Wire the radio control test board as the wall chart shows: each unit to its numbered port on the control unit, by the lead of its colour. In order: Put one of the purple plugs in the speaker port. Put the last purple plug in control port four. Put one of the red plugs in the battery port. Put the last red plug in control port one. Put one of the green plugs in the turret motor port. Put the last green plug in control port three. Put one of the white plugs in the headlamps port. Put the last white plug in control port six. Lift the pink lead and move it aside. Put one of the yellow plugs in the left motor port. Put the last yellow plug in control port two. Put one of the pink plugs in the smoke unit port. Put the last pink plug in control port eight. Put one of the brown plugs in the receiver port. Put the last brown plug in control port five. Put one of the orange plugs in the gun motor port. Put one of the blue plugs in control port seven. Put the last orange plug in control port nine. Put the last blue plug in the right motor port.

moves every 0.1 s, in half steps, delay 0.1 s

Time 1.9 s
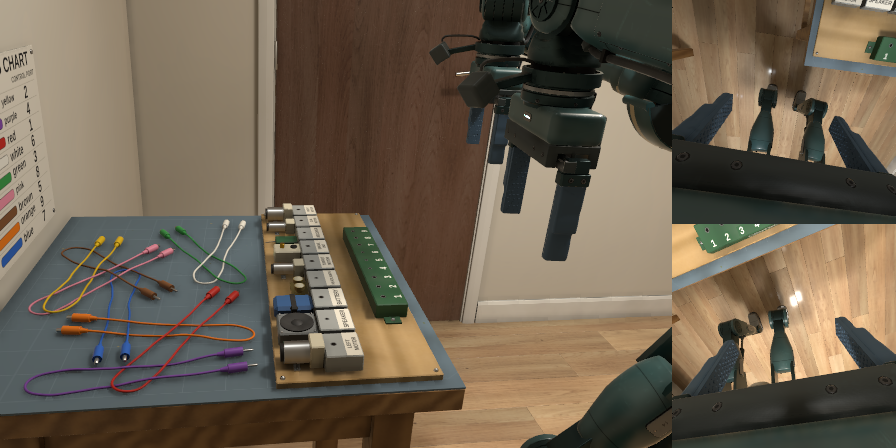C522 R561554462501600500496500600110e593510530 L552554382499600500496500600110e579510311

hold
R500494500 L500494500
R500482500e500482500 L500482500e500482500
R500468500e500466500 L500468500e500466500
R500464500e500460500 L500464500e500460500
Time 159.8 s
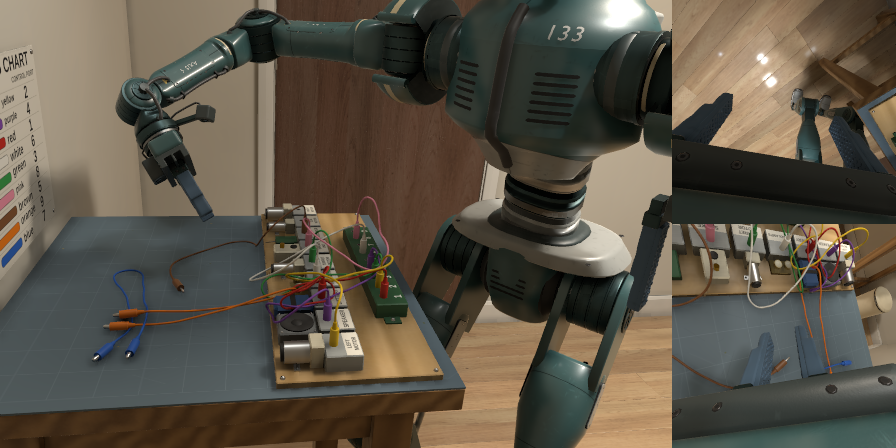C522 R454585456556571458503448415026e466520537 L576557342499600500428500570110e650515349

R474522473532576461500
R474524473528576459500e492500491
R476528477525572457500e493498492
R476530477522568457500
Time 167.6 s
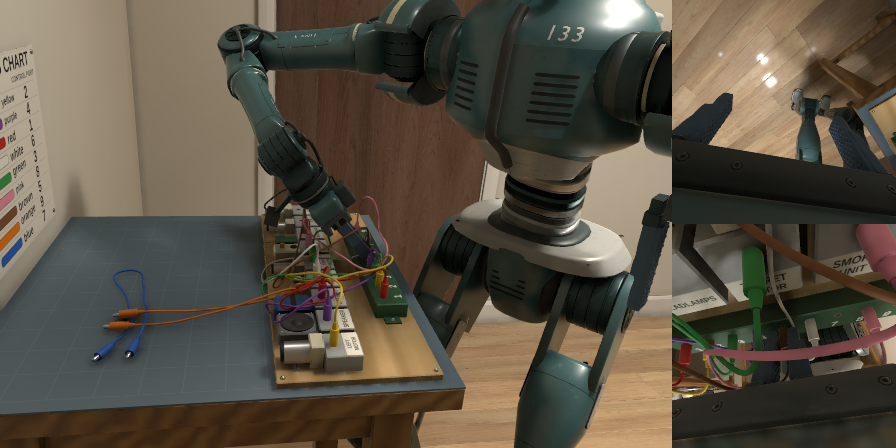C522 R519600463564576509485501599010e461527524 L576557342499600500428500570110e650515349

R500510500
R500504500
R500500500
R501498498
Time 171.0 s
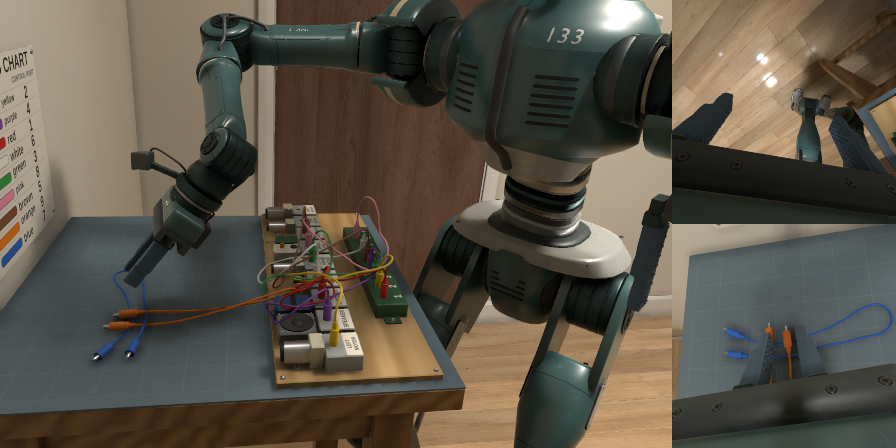C522 R434597424439577481471500596026e456522503 L576557342499600500428500570110e650516349

hold
hold
hold
R502514501503506488494
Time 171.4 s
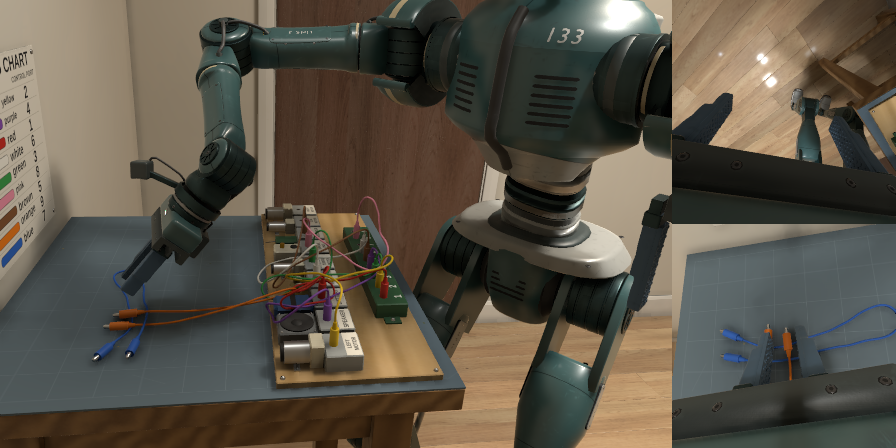C522 R433599424439577481470500596026e456524502 L576557342499600500428500570110e650516349

R500528500507510476500
R499540497506510478500
R501544498504506486500
R502536501
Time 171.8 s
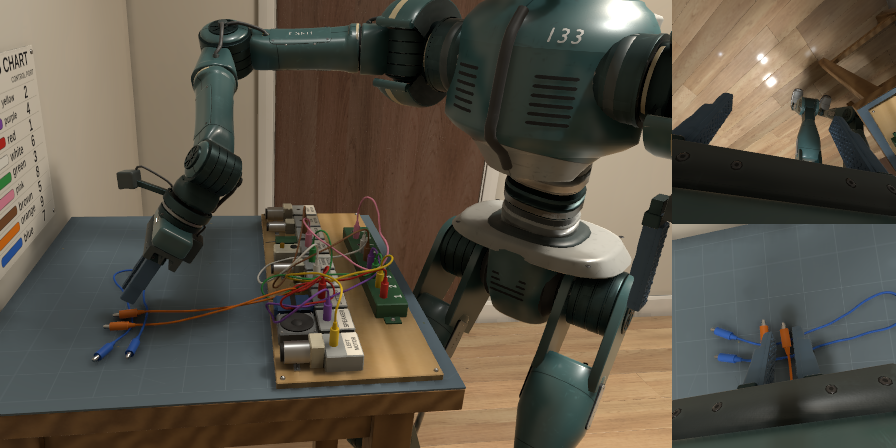C522 R433604424447584487476500597020e456525499 L576557342499600500428500570110e650516349

R500522500
hold
R500502500500500500480
hold
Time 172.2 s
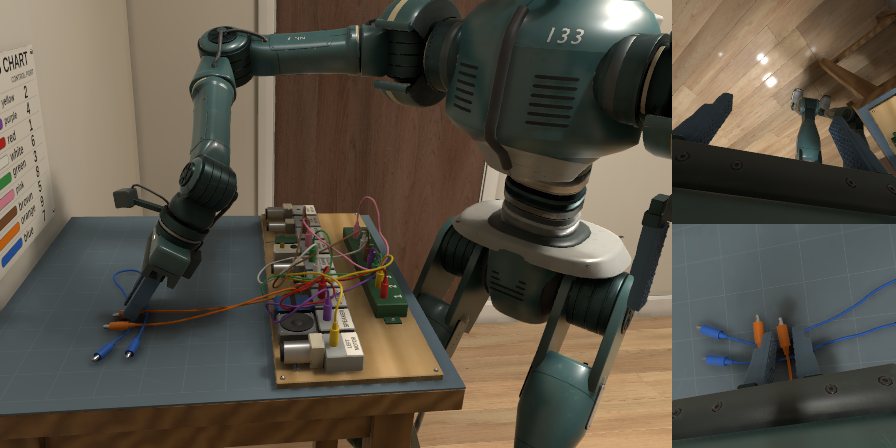C522 R434609424449585488477500597020e457527498 L576557342499600500428500570110e650516349

hold
hold
hold
R500490500
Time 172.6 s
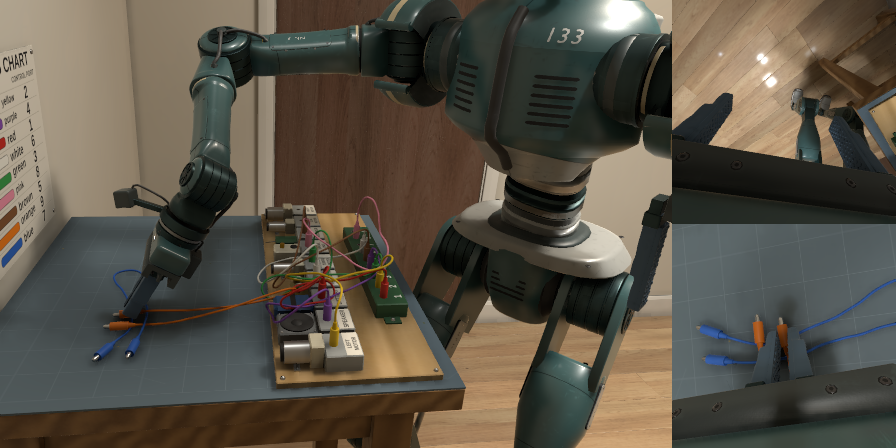C522 R434609424449585488477500597010e456527498 L576557342499600500428500570110e650516349

R502478501
R507456511501500498500e498470515
R517436526506500494500e499462534
R532424553515496481500e502456552 Le502496501
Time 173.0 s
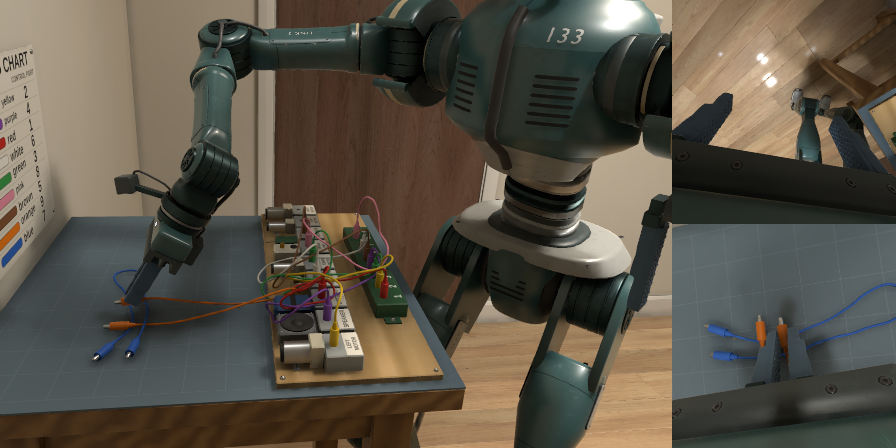C522 R435603425450586488477500597010e456524500 L576557342499600500428500570110e650516349

R546426575526492467500
R555436592535488456500
R562448601537486448500
R564460604536486442500
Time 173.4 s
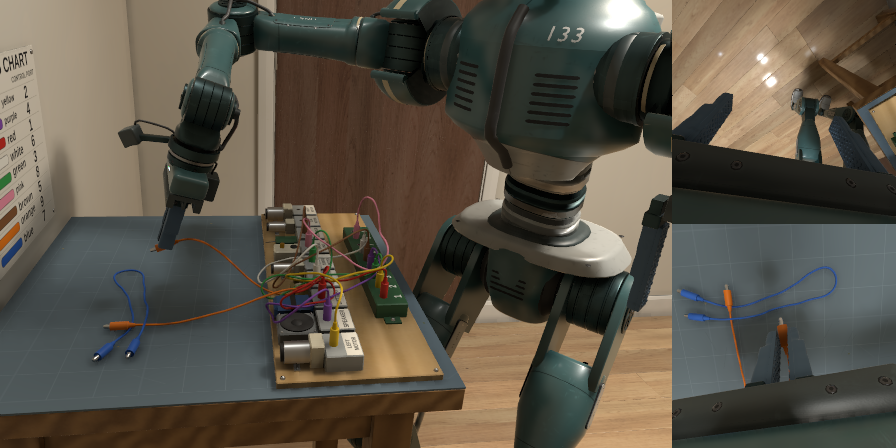C522 R444588442473596504469488594010e457516512 L576557342499600500428500570110e650515349

R565470607534486441500
R567480608533484438500
R568486606531484439500
R568496606527486437500e515508539
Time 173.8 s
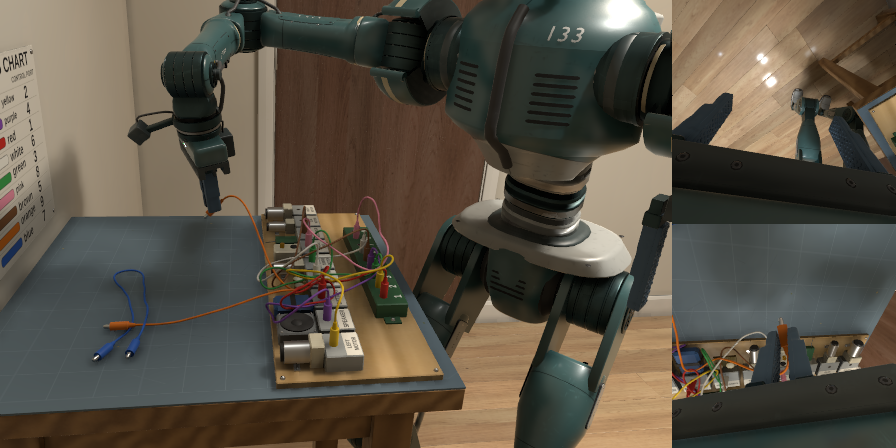C522 R458582464513596526452483586010e460515523 L576557342499600500428500570110e650515349

R570504607525488436500
R571514606523490437500
R571526601518492441500
R564538585512494456500
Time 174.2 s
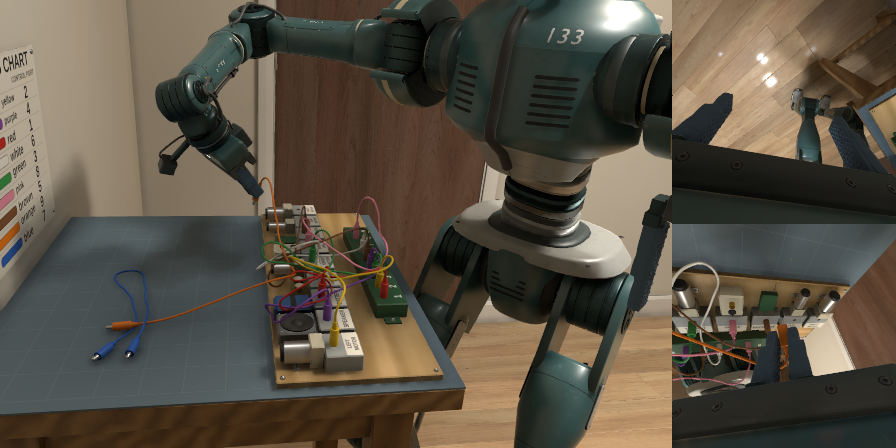C522 R473583487549576543440493580010e464518532 L576557342499600500428500570110e650515349

R554544563508496474500
R538542538504498489500
R524534518
R512522507
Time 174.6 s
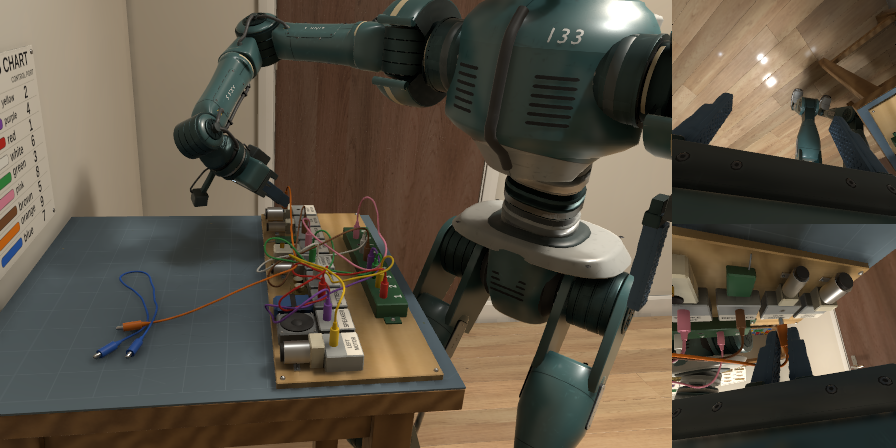C522 R483592498560564548437500578010e467522537 L576557342499600500428500570110e650515349

R505512503
R502506501
hold
R500500500
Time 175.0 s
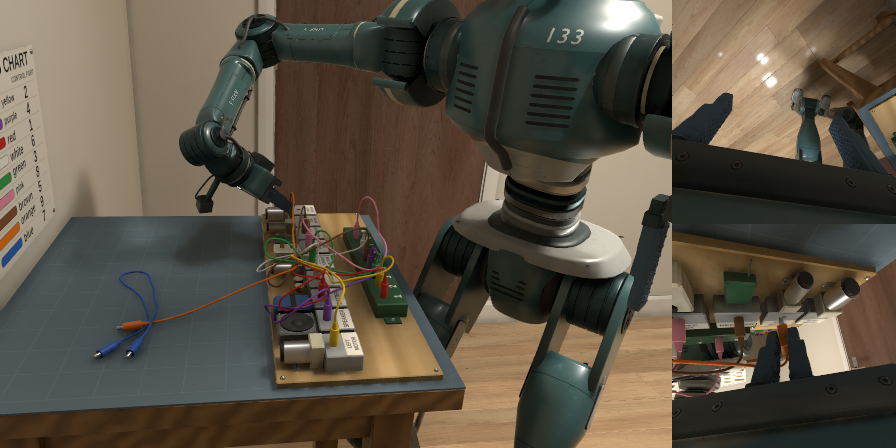C522 R484594499560564548437500578010e467523538 L576557342499600500428500570110e650515349

hold
R502496501
R506484506502500497500
R512474511507500492500
R523486520509500492500
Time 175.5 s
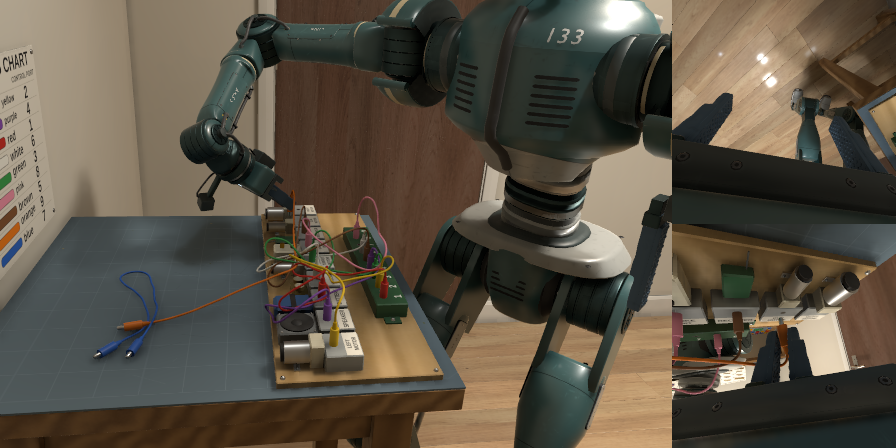C522 R485592500561563549438500578010e467523538 L576557342499600500428500570110e650515349

R530508524508500491500
R523524520
R510530510502500497500e493500489
R503524502
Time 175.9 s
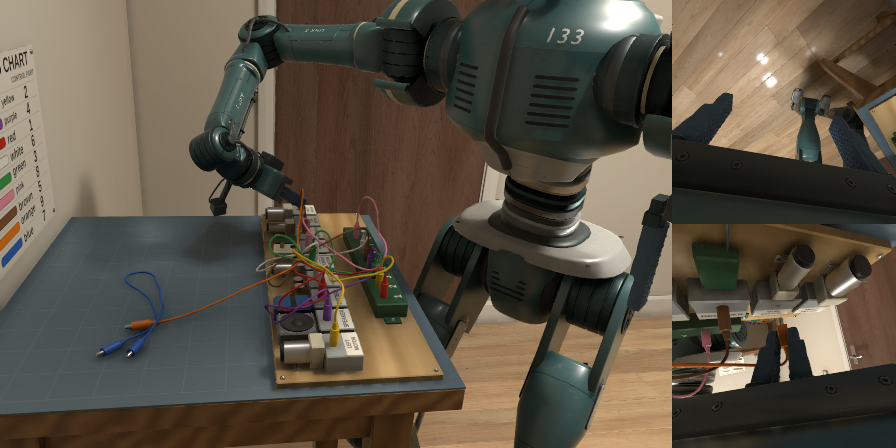C522 R490594504564557551438500578010e468523540 L576557342499600500428500570110e650515349

R500516500
R500514500
R500516500
R500520500
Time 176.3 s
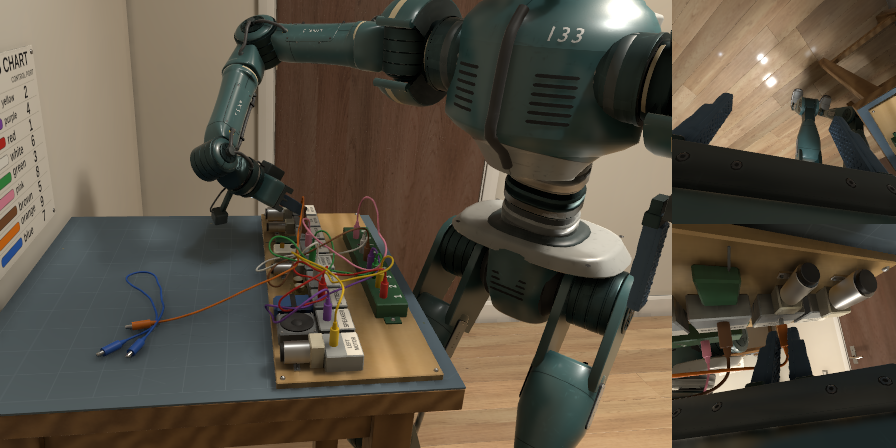C522 R490598504564556552437500578010e467523537 L576557342499600500428500570110e650515349

R500522500
R500520500
R500510500
R500504500
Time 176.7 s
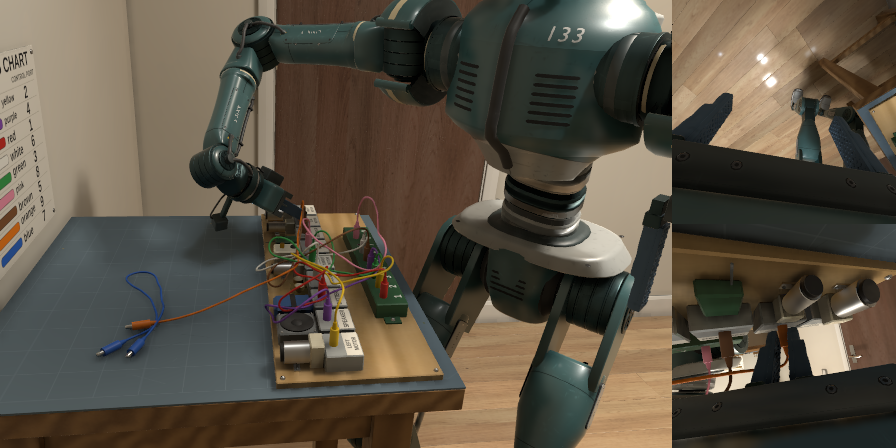C522 R490600504565555553437500578010e466524535 L576557342499600500428500570110e650515349

R500500500
R500498500
hold
hold
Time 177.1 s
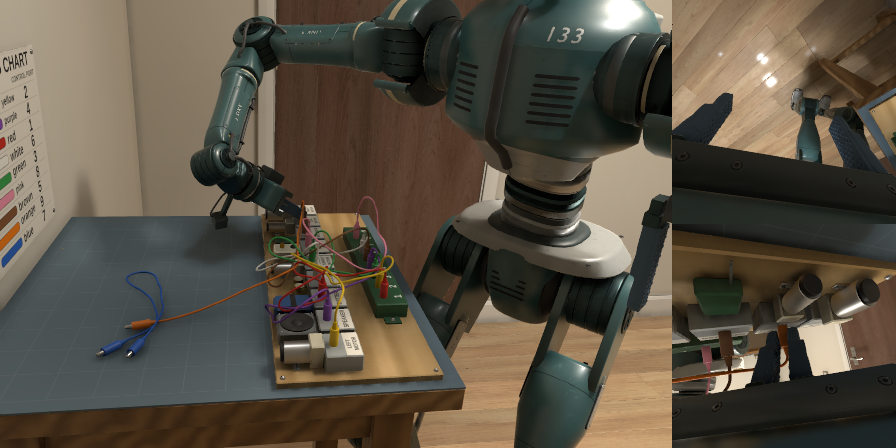C522 R490600504564557552438500578010e466524536 L576557342499600500428500570110e650515349

R500498500500500500510
R500498500500500500507
hold
hold
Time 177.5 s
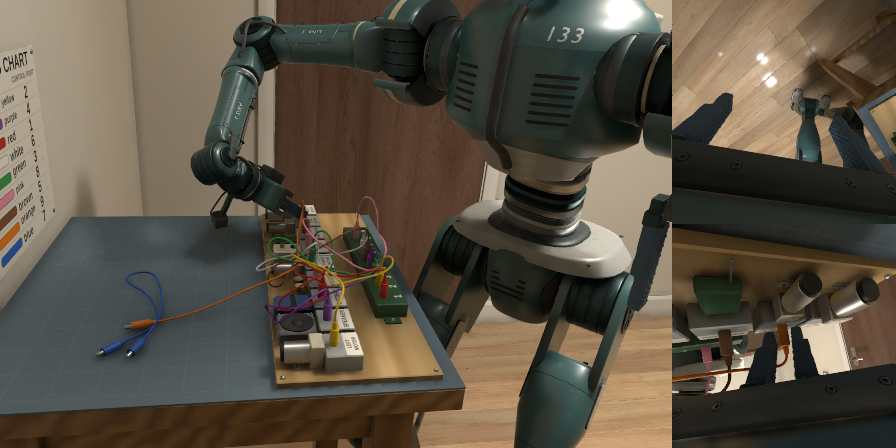C522 R490599504564557551438500578017e466524537 L576557342499600500428500570110e650515349

R497498498
R491492492
R481484485
R472474477
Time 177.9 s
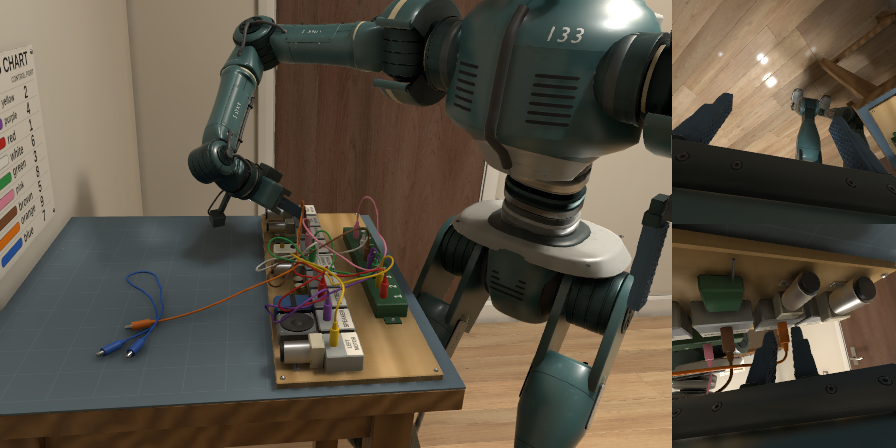C522 R488598503564557551438500578017e466524536 L576557342499600500428500570110e650515349

R467452469
R469420461495500501500
R468406447484500504509
R462412425465498508500
